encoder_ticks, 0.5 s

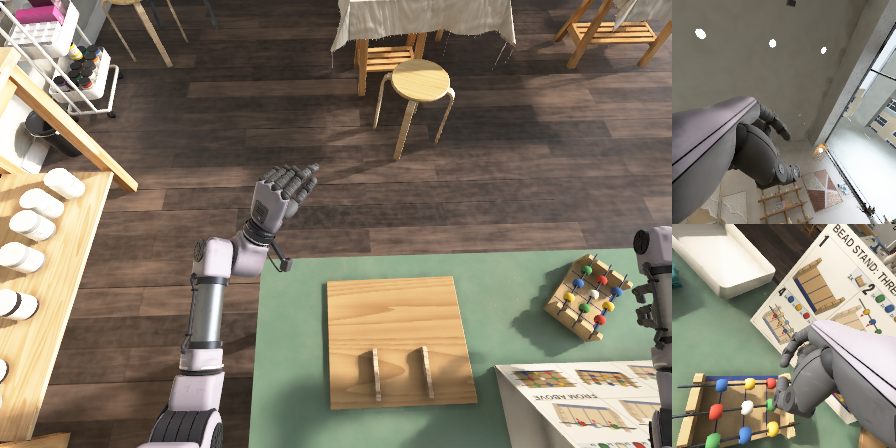R joints 15 45 71 28 -111 148, 359 -659 148, 21 2 -98, -94 -28 -21, 5, tips 16 32 109, 22 60 110, 5 44 74, -11 40 66, -27 38 60. L joints 10 2 88 135 -48 -117, 581 50 322, 74 -67 -1, -1 0 -100, 23, tips 15 -20 125, 23 -73 126, 5 -44 74, -11 -40 66, -27 -38 59. Torso joints 605. Base. Head 0 65. Camera 221 0 857, 43 0 -90, 0 -100 0
2216,2563,2851,2371,783,3731,5,16,32,109,22,60,110,5,44,74,-11,40,66,-27,38,60,2160,2068,3045,3590,1504,720,23,15,-20,125,23,-73,126,5,-44,74,-11,-40,66,-27,-38,59,605,0,0,2048,2048,2783

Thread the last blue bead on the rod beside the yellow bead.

2215,2580,2874,2396,758,3738,5,16,33,109,22,61,110,5,44,74,-11,40,65,-27,38,59,2160,2068,3046,3590,1504,720,23,15,-20,124,23,-73,126,5,-43,74,-11,-40,66,-27,-38,59,605,0,0,2048,2049,2783
